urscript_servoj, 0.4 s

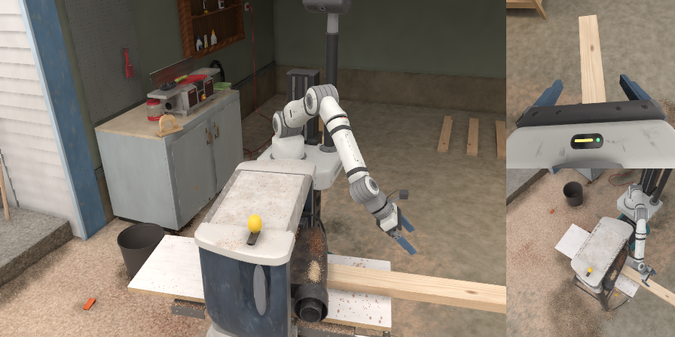R joints -42 53 74 58 43 80, 527 588 969, -12 67 -73, 99 17 0, 110. Torso joints 551. Camera 1772 660 1824, -80 -39 -45, -42 91 -5
servoj([-0.7262, 0.9334, 1.2971, 1.0208, 0.7516, 1.4048])
rq_move(0)
set_torso([0.551])

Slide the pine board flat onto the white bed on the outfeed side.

servoj([-0.7326, 1.0384, 1.2692, 1.0963, 0.7096, 1.3086])
